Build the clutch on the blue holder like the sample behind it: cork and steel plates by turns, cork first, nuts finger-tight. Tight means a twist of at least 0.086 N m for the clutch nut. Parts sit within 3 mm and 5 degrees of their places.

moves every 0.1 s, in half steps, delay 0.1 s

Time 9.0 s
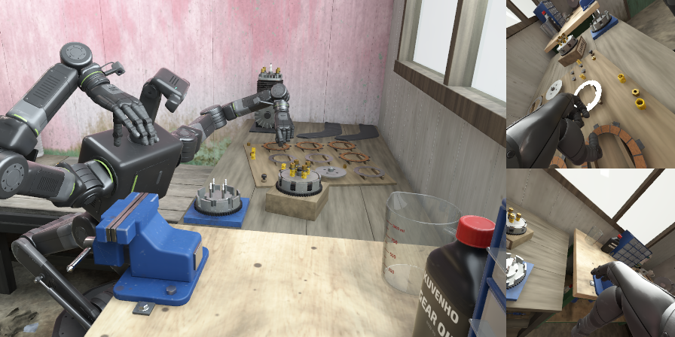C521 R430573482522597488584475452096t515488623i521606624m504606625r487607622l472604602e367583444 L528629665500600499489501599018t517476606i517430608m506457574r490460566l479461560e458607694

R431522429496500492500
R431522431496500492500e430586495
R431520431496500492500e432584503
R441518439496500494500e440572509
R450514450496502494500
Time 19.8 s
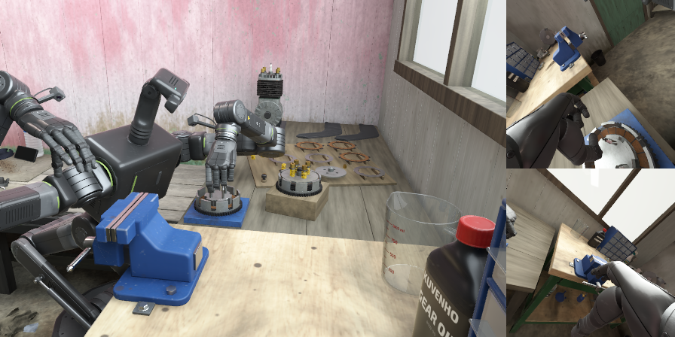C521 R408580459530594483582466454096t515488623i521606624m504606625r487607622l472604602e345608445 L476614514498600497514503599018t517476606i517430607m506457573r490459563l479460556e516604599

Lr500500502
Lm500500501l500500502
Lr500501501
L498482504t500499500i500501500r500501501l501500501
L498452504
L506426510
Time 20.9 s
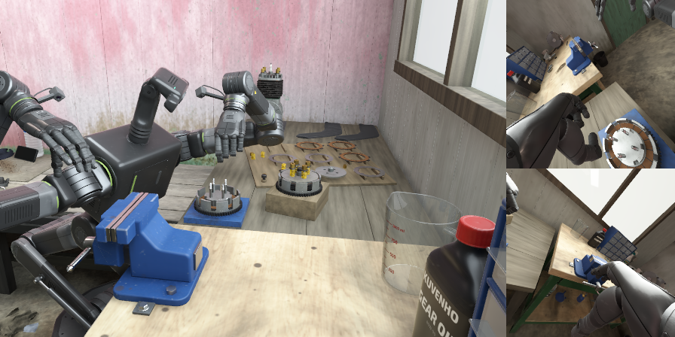C521 R408580459530594483582466454096t515488623i521606624m504606625r487607622l472604602e345608445 L486595523498600498513503599017t517476606i517431607m506457574r490460566l479461559e516595607

L588500582502494498500
L586504582502494498500
L588504580502494498500
L592506580502494496500e497520570
L592506578502494496500e495518564
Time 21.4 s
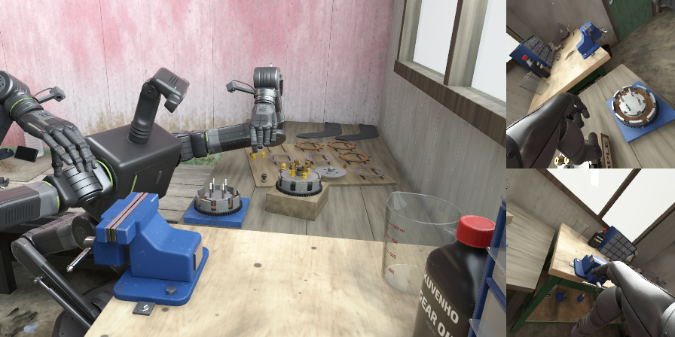C521 R408580459530594483582466454096t515488623i521606624m504606625r487607622l472604602e345608445 L508595543499600499508502600017t517476606i517431607m506457574r490460566l479461559e517601624

L592508578500494494500e493516560
L593510574500494494500e492516550
L595508570502494492500
L597508568502494490500
L597510566501494488500
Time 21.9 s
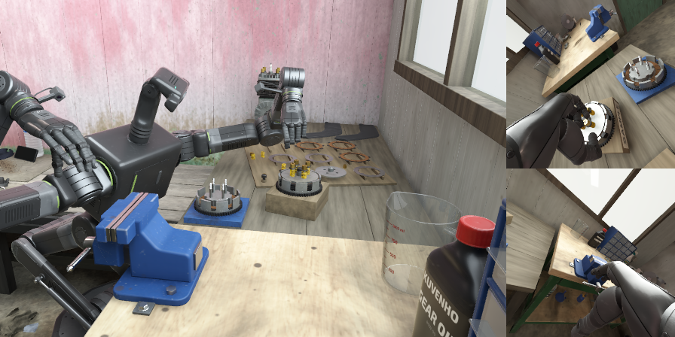C521 R408580459530594483582465454096t515488623i521606624m504606625r487607622l472604602e344608445 L529597559503600499503501600017t517476606i517431607m506457574r490460566l479461559e515604635

L599510564501494488500
L601510562501494488500
L601510558499494486500
L602512554499494482500
L602512550501494480500e498490502
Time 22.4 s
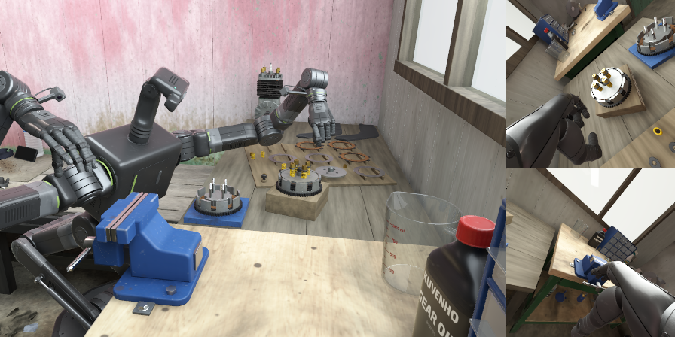C521 R408580459530594483582466454096t515488623i521606624m504606625r487607622l472604602e344608445 L555600575513599500498500600017t517476606i517431607m506457574r490460566l479461559e514605639

L604512547501492480500
L606512545501492480500
L606512541501494478500
L606512541501494478500
L608514541501494478500
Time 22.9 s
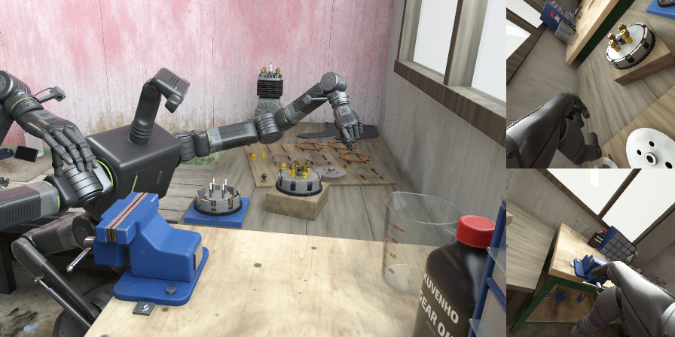C521 R408580459530594483582466454096t515488623i521606624m504606625r487607622l472604602e345608445 L585604587530595502492501600017t517476606i517431607m506457574r490460566l479461559e515601635

L602526540501494478500
L594546534503494480500
L573568527503496484500
L545584516501498488500
L522588509
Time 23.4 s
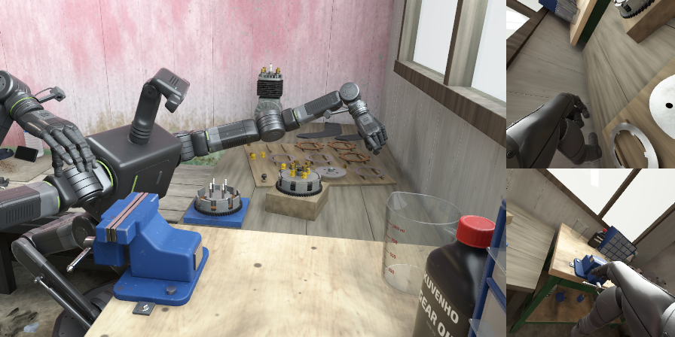C521 R408580459530594483582466454096t515488623i521606624m504606625r487607622l472604602e345608445 L607616596543590504488501599017t517476606i517431607m506457574r490460566l479461559e517601626

L508572506
L500544500
L496518498
hold
hold
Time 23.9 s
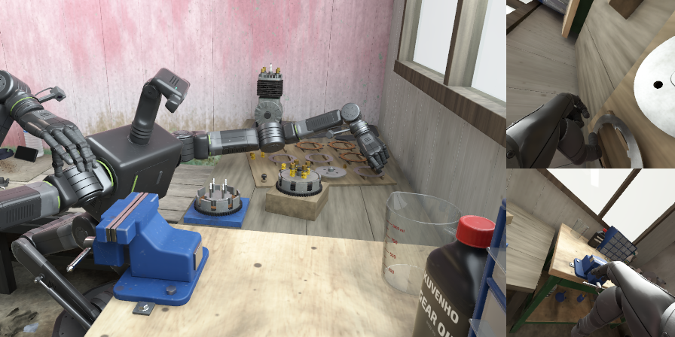C521 R408580459530594483582466454096t515488623i521606624m504606625r487607622l472604602e345608445 L610629597545589504488501599017t517476606i517431607m506457574r490460566l479461559e517610631

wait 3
L496498500
hold
L496498500
hold
hold
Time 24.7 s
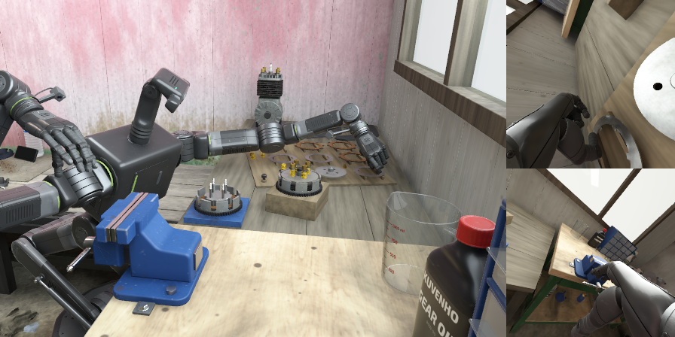C521 R408580459530594483582466454096t515488623i521606624m504606625r487607622l472604602e345608445 L609629596545589504488501599017t517476606i517431607m506457574r490460566l479461559e517610632

hold
L498510502
L500522502500502500500
L500528502
L498522500e498508506
L498512500
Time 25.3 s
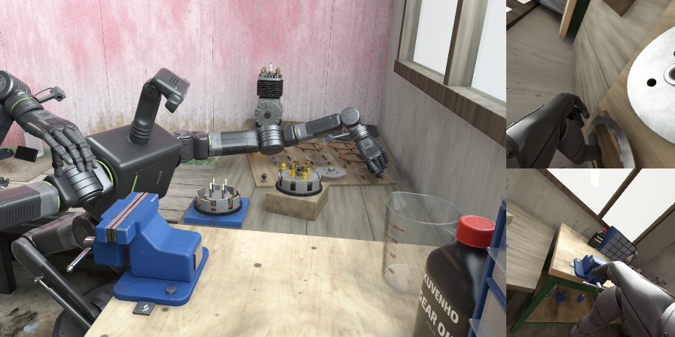C521 R408580459530594483582466454096t515488623i521606624m504606625r487607622l472604602e345608445 L609634596545589504489501599017t517476606i517431607m506457574r490460566l479461559e517612632

hold
hold
hold
hold
Lt501496500i501505500
hold
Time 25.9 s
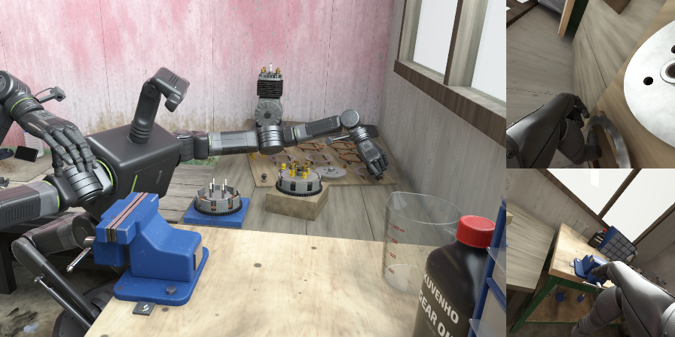C521 R408580459530594483582466454096t515488623i521606624m504606625r487607622l472604602e344608445 L610635596545589504489501599017t517476606i517431607m506457574r490460566l479461559e517613633

Lt501496500i501505500
Li500505500
Lt500498500i500505500
Lt500498500i500505500
Lt500499500i500501500
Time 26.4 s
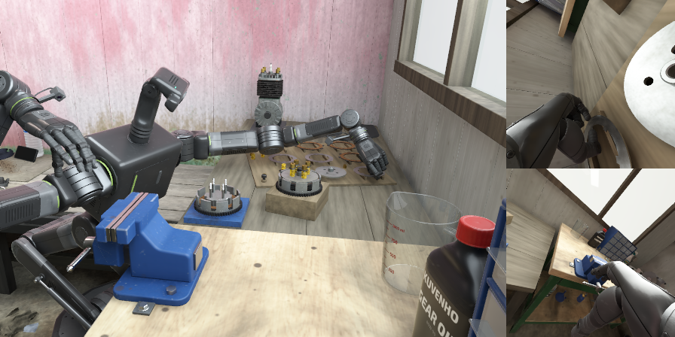C521 R408580459530594483582466454096t515488623i521606624m504606625r487607622l472604602e344608445 L610635596545589504489501599008t518471607i518439608m506457574r490460566l479461559e517613633

Lt500499499i500502499m500500499r500500499
Lt500496498i501504498m500500497r500500497l500500498
Lt500495497i501506497
L498494502i501505497m500500497r500500497l501500497
L498488502t501495498i501507497m500500497r500500497
L498480500m500500497r500500497l501499498
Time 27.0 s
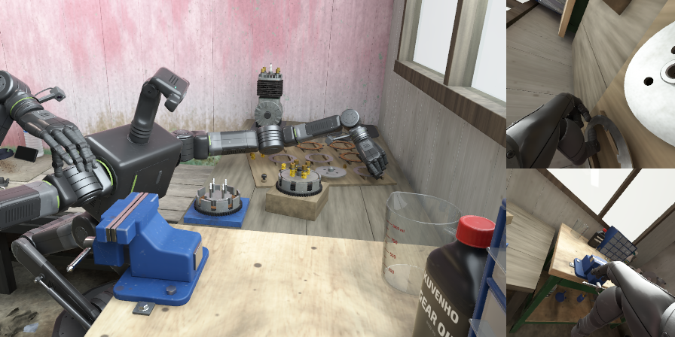C521 R408580459530594483582466454096t515488623i521606624m504606625r487607622l472604602e344608445 L610634596545589504489501599005t518469606i518440608m506457570r490460562l479461556e517612633

L496476500m500500497r500500497l500500498
L490474506m500500497r500500497l500500498
L481468519
L462470536t499495497m500500497r500499498l500499498
L438482555t499497498i501504498
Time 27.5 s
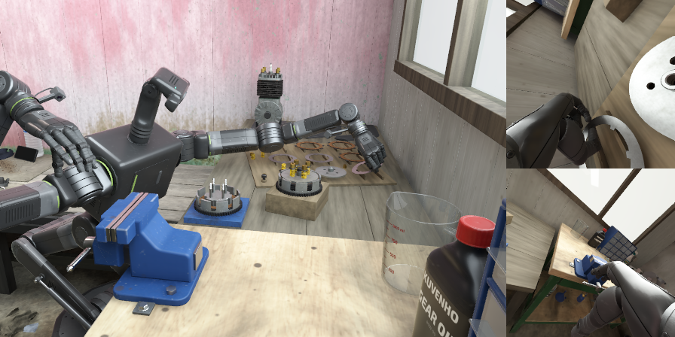C521 R408580459530594483582466454096t515488623i521606624m504606625r487607622l472604602e344608445 L606627599545589504489501599005t519468607i518440608m506457566r490460559l479460553e515611638

L419494572
L411498578m500499501r499498500
L409500580e433516613
L498498500500500500500m500500502r500499501l500500501
L498496500
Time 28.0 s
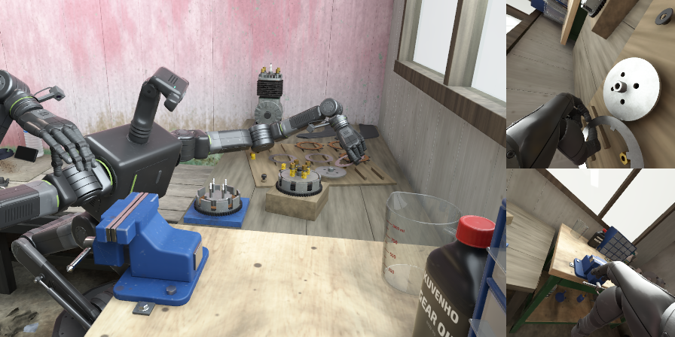C521 R408580459530594483582465454096t515488623i521606624m504606625r487607622l472604602e344608445 L594627609546589504489501599005t519468607i518440608m506456566r490458558l479459552e508617654

hold
hold
hold
hold
hold
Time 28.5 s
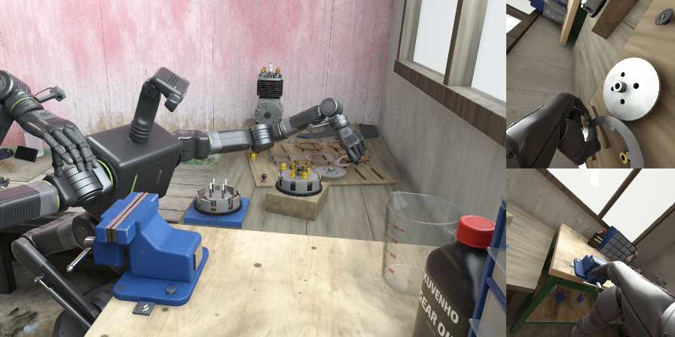C521 R408580459530594483582466454096t515488623i521606624m504606625r487607622l472604602e344608445 L594627610546589504489501599005t519468607i518440608m506456566r490458559l478459553e508617655

hold
Le494484508
Le493472514
Le489468517
Le491472512
Le490472510
